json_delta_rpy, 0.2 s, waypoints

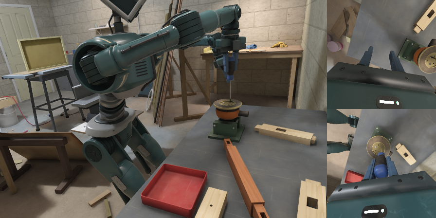R 462 96 1051, 0 1 -100, 85 52 1, 28. L 455 300 957, 31 0 -95, -3 -100 -1, 46. Base. Camera 464 -837 1227, -30 89 -34, 95 28 -10

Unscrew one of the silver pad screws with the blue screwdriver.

{"right": {"position": {"x": -0.4, "y": -0.8, "z": -4.0}, "rotation": {"roll": -0.4, "pitch": 0.3, "yaw": 4.5}, "grip": 0.00}, "left": {"position": {"x": 0.1, "y": -0.1, "z": 0.3}}, "base": {"forward": -0.1, "left": 0.0, "turn_left": 0.0}}
